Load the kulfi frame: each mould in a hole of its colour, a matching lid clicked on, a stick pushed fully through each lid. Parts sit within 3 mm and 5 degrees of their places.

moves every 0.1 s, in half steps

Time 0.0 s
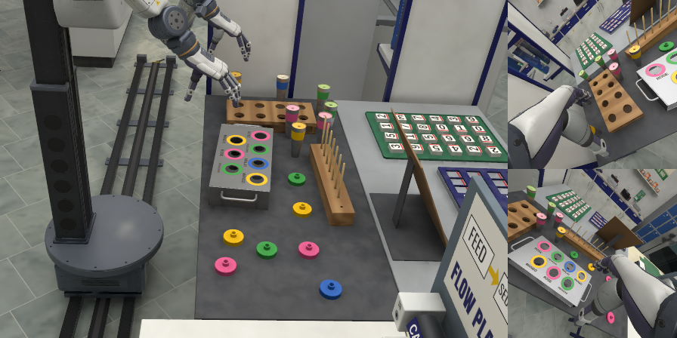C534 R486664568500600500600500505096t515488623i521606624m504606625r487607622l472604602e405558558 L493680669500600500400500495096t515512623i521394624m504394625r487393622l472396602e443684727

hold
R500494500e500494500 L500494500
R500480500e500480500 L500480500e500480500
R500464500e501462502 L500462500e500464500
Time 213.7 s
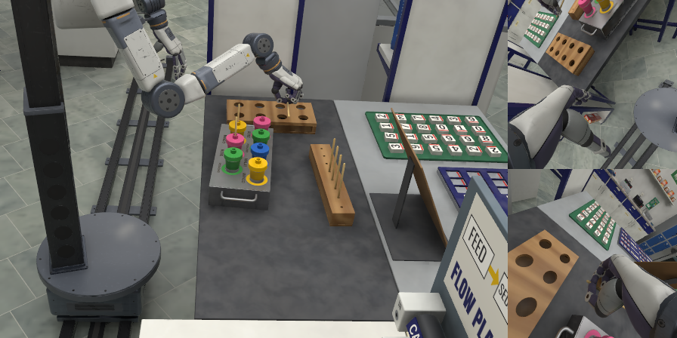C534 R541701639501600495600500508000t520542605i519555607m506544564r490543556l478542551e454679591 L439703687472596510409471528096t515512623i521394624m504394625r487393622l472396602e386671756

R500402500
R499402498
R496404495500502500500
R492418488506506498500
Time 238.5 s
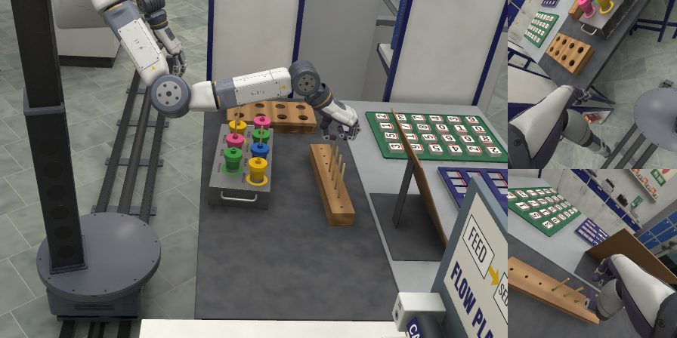C534 R571690569508600500600492506007t518532606i518563608m507544574r490541566l478539559e463659556 L439702687472596510409471528096t515512623i521394624m504394625r487393622l472396602e386671756

R507516508
R504522507
R502520501
R500514500500502500500
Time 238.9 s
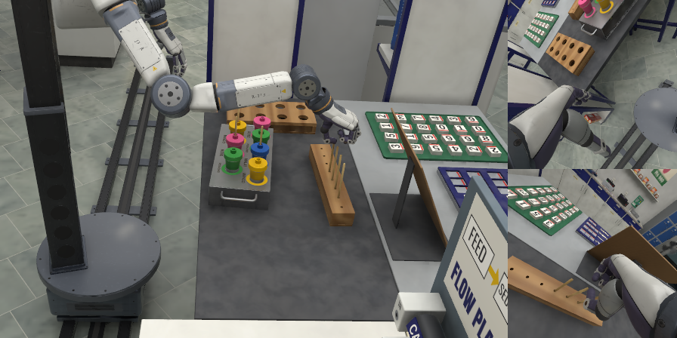C534 R572694570508600500600492506007t518532606i518563608m507544574r490541566l478539559e463660557 L439702687472596510409471528096t515512623i521394624m504394625r487393622l472396602e386671756

hold
hold
hold
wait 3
R499512498
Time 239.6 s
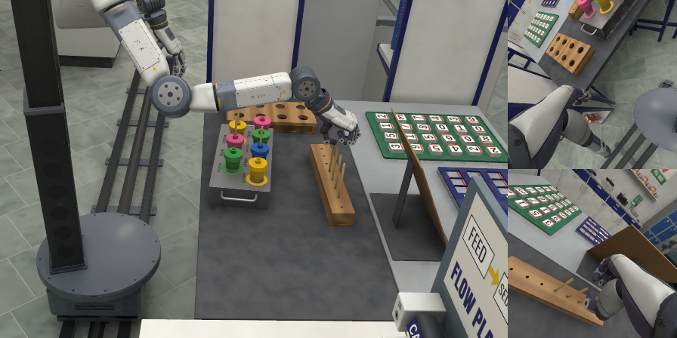C534 R572695570508600500600492505007t518532606i518563608m507544574r490541566l478539559e463660557 L439702687472596510409471528096t515512623i521394624m504394625r487393622l472396602e386671756

R498524499
R498534501
R500532500500498500500
R500520500
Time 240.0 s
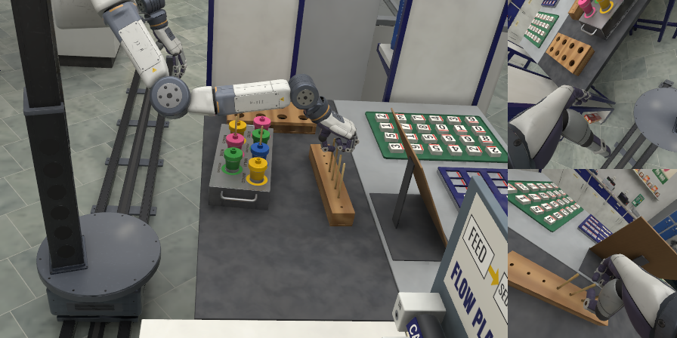C534 R572701570508600501600492505007t518532606i518563608m507544574r490541566l478539559e463661558 L439702687472596510409471528096t515512623i521394624m504394625r487393622l472396602e386671756

hold
R500500500
Rt500505500i501495500
hold
Rt500504500i501495500
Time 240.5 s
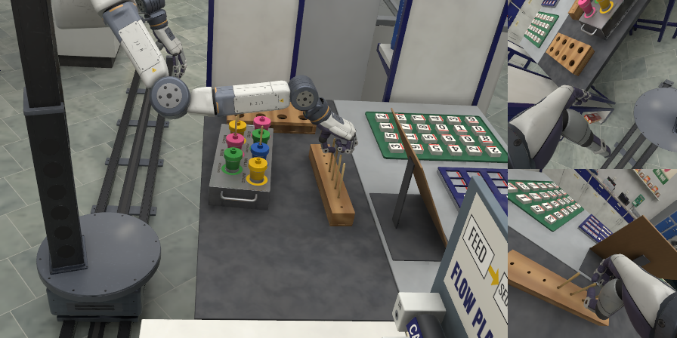C534 R572701570508600500600492506002t518535606i518559608m507544574r490541566l478539559e462661558 L439702687472596510409471528096t515512623i521394624m504394625r487393622l472396602e386671756

Ri500495500
Rt500501500i500495500
Rt500501500i500495500
Rt500502498i501495497
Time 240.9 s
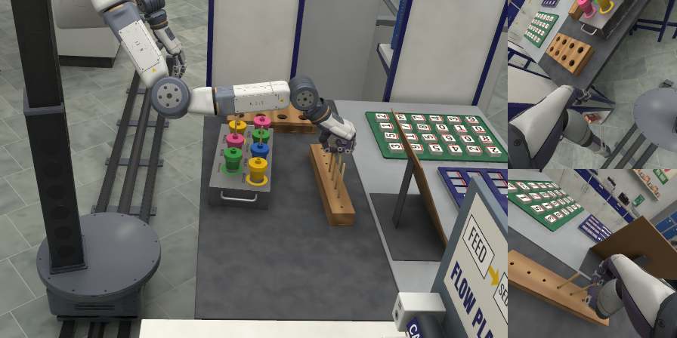C534 R572701570508600500600492506000t517536607i519555609m507544574r490541566l478539559e462661558 L439702687472596510409471528096t515512623i521394624m504394625r487393622l472396602e386671756

Rt502514490i503485489m500500498r500500497l501500498
Rt504524481i506478480m500500497
Rt505527479i506476478m500500497l501501497
R500498500t504528478i506474477m500500497r500500497
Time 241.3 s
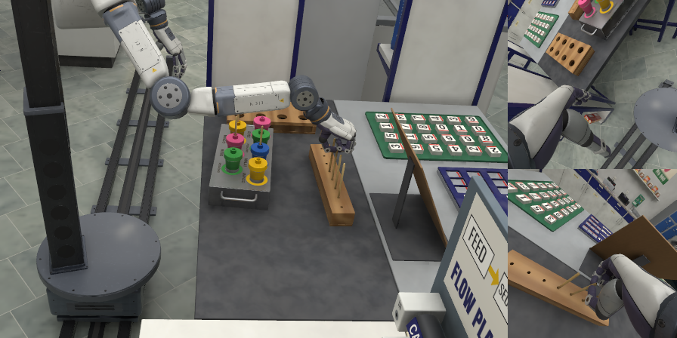C534 R572701570508600500600492506000t518538605i519553607m507544571r490541563l479540557e462661558 L439702687472596510409471528096t515512623i521394624m504394625r487393622l472396602e386671756

R500484500t505528478m500500497l500500498
R500464500t504526479i506474478m500500497r500500497l500500498
R499442498t504524481i506476480m500500497r500500497l500500498
R498430499t503520484i505478483m500500497l500501498
